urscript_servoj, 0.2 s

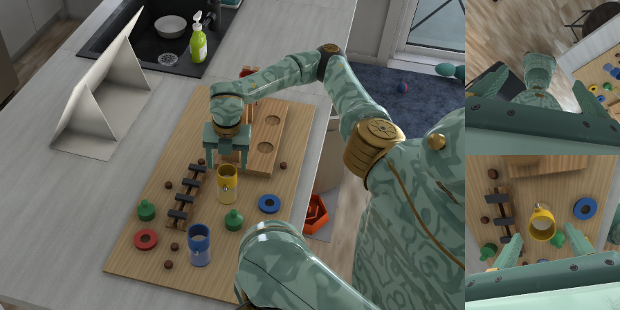R joints 104 110 -97 124 -129 113 -83, 260 -503 1049, 0 0 -100, -87 50 0, 72. L joints 135 15 -101 81 -92 119 -156, 435 49 1297, 0 0 -100, 0 -100 0, 110. Torso joints 382. Base. Camera 599 312 1983, -28 -64 -71, -92 40 0
servoj([1.8111, 1.9182, -1.6972, 2.1629, -2.2552, 1.9778, -1.4556]) # right
rq_move(87) # right
servoj([2.3550, 0.2651, -1.7628, 1.4194, -1.6135, 2.0745, -2.7170]) # left
rq_move(0) # left
set_torso([0.382])
set_base([0.000, 0.000, 0.0000])

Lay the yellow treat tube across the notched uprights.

servoj([1.8046, 1.9176, -1.7362, 2.1569, -2.2505, 1.9236, -1.4403]) # right
servoj([2.3547, 0.2645, -1.7631, 1.4186, -1.6135, 2.0746, -2.7175]) # left
set_base([0.000, 0.000, 0.0004])
